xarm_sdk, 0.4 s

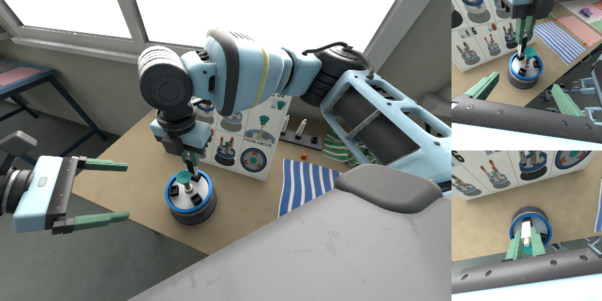R 439 -48 970, 3 -2 -100, -71 -71 -1, 17. L 411 107 989, -1 -78 -62, -100 2 0, 108. Base. Head -25 50. Camera 193 -32 1281, 58 -27 -77, -42 -91 0
right.set_servo_cartesian([439.3, -48.1, 969.8, -179.3, -1.9, -45.1])
right.set_gripper_position(133)
left.set_servo_cartesian([411.2, 106.7, 988.8, -179.8, -51.7, -91.1])
left.set_gripper_position(838)
base.move(0.0, 0.0, 0.0)
head.move(-24.9, 50.1)

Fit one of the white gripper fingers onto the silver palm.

right.set_servo_cartesian([439.0, -49.1, 966.1, -179.3, -1.9, -45.1])
right.set_gripper_position(86)
left.set_servo_cartesian([411.2, 106.8, 988.8, -179.8, -51.7, -91.1])
head.move(-24.8, 50.1)
